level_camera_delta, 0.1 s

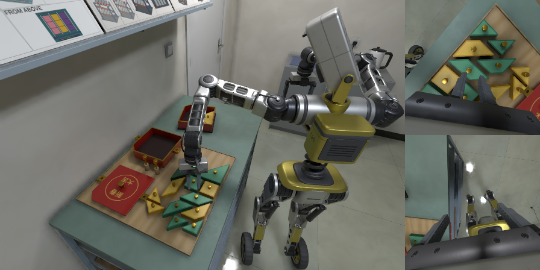R 488 511 972, 0 100 0, 100 0 -6, 110. L -24 709 558, 2 97 -24, -100 0 -10, 27. Base. Camera 1664, 1 62 78, 100 -2 0

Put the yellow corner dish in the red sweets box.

R500500500500500500500 L508500455497479499500 B500500500
